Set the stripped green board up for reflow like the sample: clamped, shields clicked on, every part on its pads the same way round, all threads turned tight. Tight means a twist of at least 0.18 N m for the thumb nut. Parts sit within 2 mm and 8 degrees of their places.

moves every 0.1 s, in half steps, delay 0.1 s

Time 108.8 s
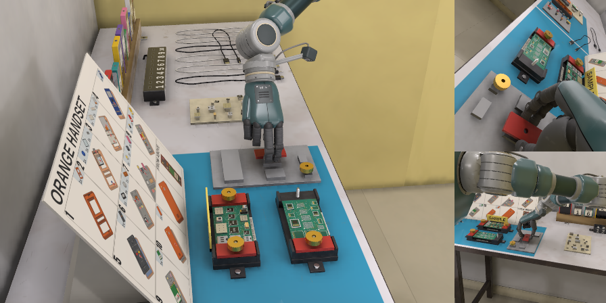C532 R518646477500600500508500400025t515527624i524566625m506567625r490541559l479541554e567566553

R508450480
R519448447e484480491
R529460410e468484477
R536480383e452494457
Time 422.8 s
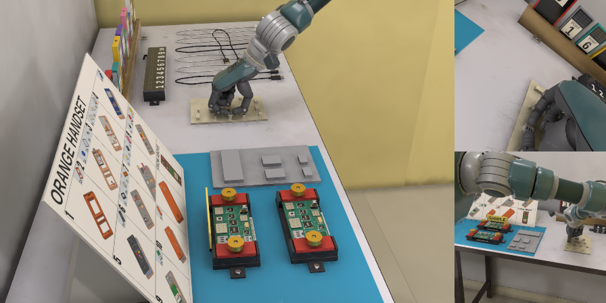C532 R497652526500600499400500497001t518534606i519557608m507544574r491540566l478539560e586566565

Rm500500497
R503492499i500498500r499500498l500500498
R503484499
hold
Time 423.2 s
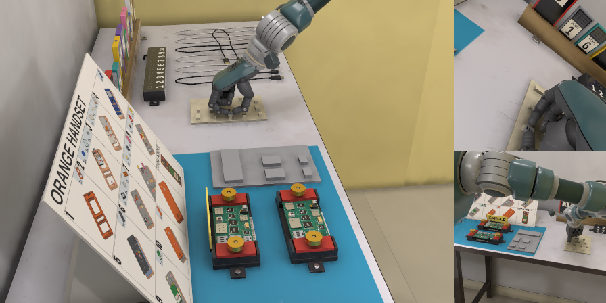C532 R498651526500600499400500497001t518534606i518556608m507544571r490540563l479539557e586566565

hold
hold
R501476496
R505454493
R513438468501498503500
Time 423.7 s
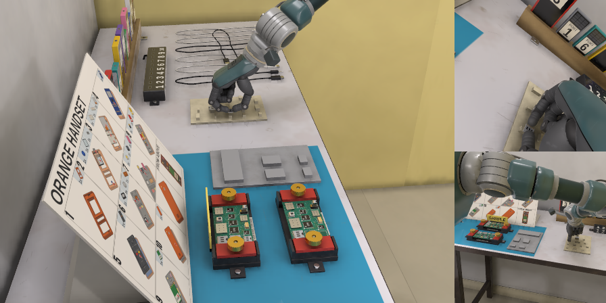C532 R498649526500600499400500497001t518534606i518556608m507544571r490540563l479539557e587565566

R525444437
R535462402500496500500e485498494
R541484381
R545498370501496498500
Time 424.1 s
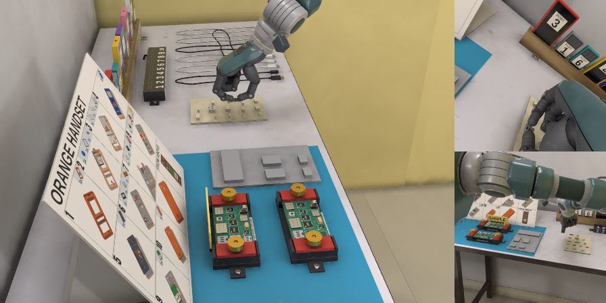C532 R501639515499600500400499496001t518534606i518556608m507544571r490540563l479539557e587562566

R548502368501496498500
R548500368500494500500
R548500368e446542453
R548500368500496500500e439544441
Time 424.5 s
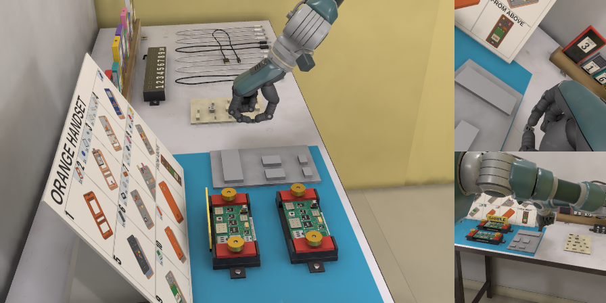C532 R510638489499600500400499493001t518534606i518556608m507544571r490540563l479539557e578570560

R547500370500496500500e437548430
R548500368500494500500e440554422
R547500370500494500500e441552410
R548498368e443550400
